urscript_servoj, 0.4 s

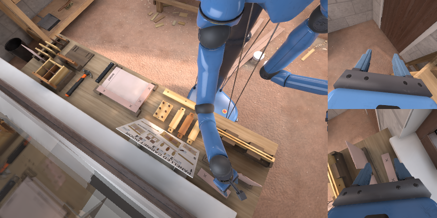R joints 6 26 99 21 -98 146, 653 -191 959, 45 32 -83, 59 -81 1, 64. L joints 37 -8 129 19 -75 158, 471 420 927, 75 16 -64, 21 -98 0, 60. Torso joints 637. Base. Camera 529 -424 1739, -35 -3 -93, 11 99 -7
servoj([0.0975, 0.4596, 1.7276, 0.3709, -1.7129, 2.5487]) # right
rq_move(81) # right
servoj([0.6430, -0.1324, 2.2532, 0.3357, -1.3073, 2.7641]) # left
rq_move(93) # left
set_torso([0.637])
set_base([0.000, 0.000, 0.0000])

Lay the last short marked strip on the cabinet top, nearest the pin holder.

servoj([0.0851, 0.5243, 1.3729, 0.3346, -1.5747, 2.3553]) # right
set_base([0.000, 0.000, 0.0002])
